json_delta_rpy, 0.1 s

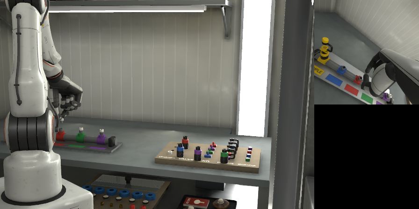R 405 412 100, 0 0 -100, 87 49 -1, 0, tips 24 52 155, 26 80 157, 9 64 89, -15 60 80, -31 59 72. Base. Camera -445 -993 472, 69 70 -19, 71 -70 1

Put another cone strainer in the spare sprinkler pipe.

{"arm": {"position": {"x": -0.6, "y": 0.5, "z": -1.4}}}
